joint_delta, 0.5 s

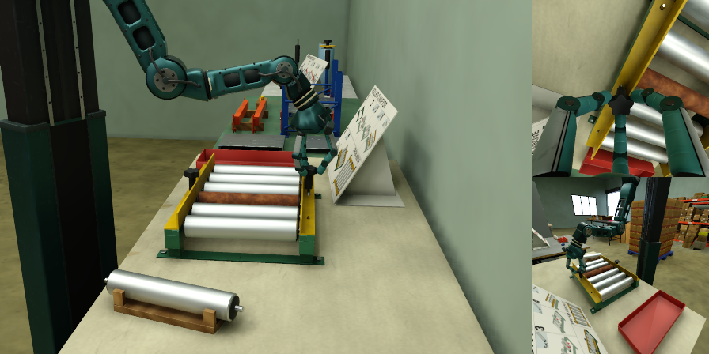R joints -41 18 82 -11 -62 -163, 451 293 149, 0 0 -100, -90 -43 0, 32, tips 0 -24 152, 23 13 152, -19 11 152. Torso joints 845. Base. Camera 1078 -813 551, -53 78 -32, 82 57 1

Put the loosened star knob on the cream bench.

R554476612451397569485t500511496i487491494m513492494 B500500500
